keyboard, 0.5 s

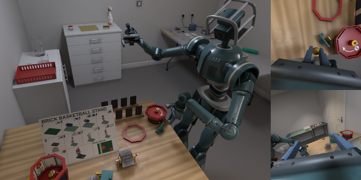R 0 475 1203, 13 7 -99, -99 5 -13, 110. L 259 892 924, -30 95 0, -6 -2 100, 22. Base. Camera 1789, 2 57 82, 100 -3 0

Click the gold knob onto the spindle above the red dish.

L> a45 w107 e15 x21
